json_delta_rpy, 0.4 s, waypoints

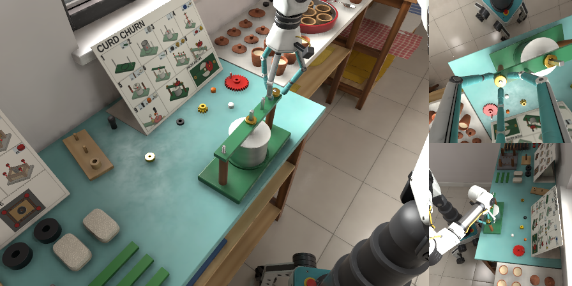R 299 -372 970, 0 0 -100, 98 18 0, 38, tips 0 -25 200, 22 12 200, -21 13 200. Base. Camera 370 333 1556, 9 -64 -76, -99 -14 0

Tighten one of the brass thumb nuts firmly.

{"arm": {"position": {"x": -0.2, "y": -0.2, "z": -0.4}, "rotation": {"roll": 0.0, "pitch": 0.1, "yaw": 0.6}, "grip": 0.17, "thumb": {"thumb_x": 0.0, "thumb_y": 6.0, "thumb_z": 0.0}, "index": {"index_x": -6.0, "index_y": -3.0, "index_z": 0.0}, "middle": {"middle_x": 5.0, "middle_y": -3.0, "middle_z": 0.0}}, "base": {"forward": -0.1, "left": -0.1, "turn_left": 0.0}}
